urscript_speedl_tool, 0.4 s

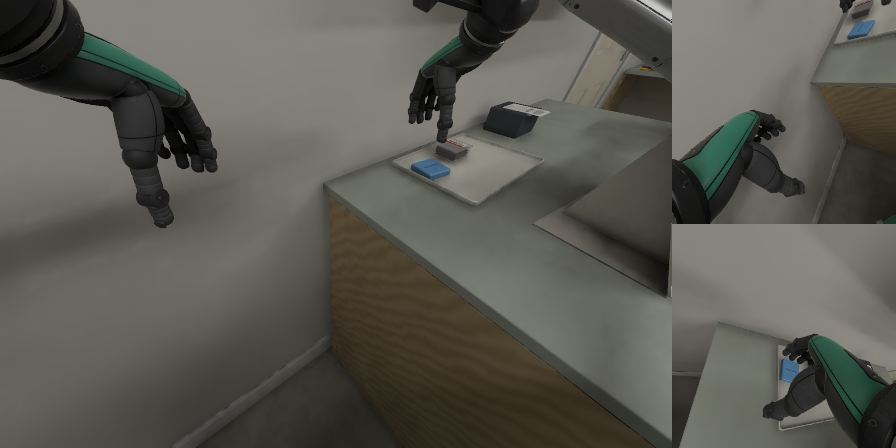R 163 155 457, 1 100 -2, -21 2 98, 83, tips 15 -2 125, 21 96 125, 4 96 126, -13 97 121, -28 97 106. L -157 138 230, 0 100 1, 0 1 -100, 83, tips 15 2 125, 21 -96 126, 4 -96 125, -13 -97 121, -27 -93 108. Base. Head 0 24. Camera 1177, 0 64 76, 100 0 0

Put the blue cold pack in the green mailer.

speedl(in_tool([-0.144, 0.147, 0.117, 0.00, 0.01, -0.50]), a=5) # right
rq_move(33) # right
set_thumb([0.000, 0.000, 0.000]) # right
set_index([0.000, 0.000, 0.000]) # right
set_middle([0.000, 0.000, 0.000]) # right
set_ring([0.000, 0.000, 0.000]) # right
set_little([0.000, 0.000, 0.000]) # right
speedl(in_tool([0.000, 0.000, 0.000, 0.00, 0.00, 0.00]), a=5) # left
rq_move(34) # left
set_thumb([0.000, 0.000, 0.000]) # left
set_index([0.000, 0.000, 0.000]) # left
set_middle([0.000, 0.000, 0.000]) # left
set_ring([0.000, 0.000, 0.000]) # left
set_little([0.000, 0.000, 0.000]) # left
set_base([0.000, 0.000, 0.000])
set_head([0.00, 0.00])
